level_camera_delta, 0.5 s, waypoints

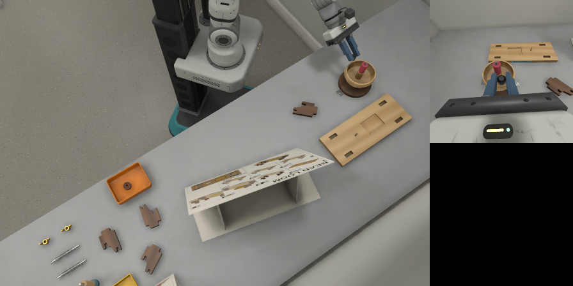R 419 1078 755, 51 57 -64, -78 0 -62, 19. Camera 2078, -5 93 38, 100 6 0

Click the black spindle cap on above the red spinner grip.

R537474470499488500481
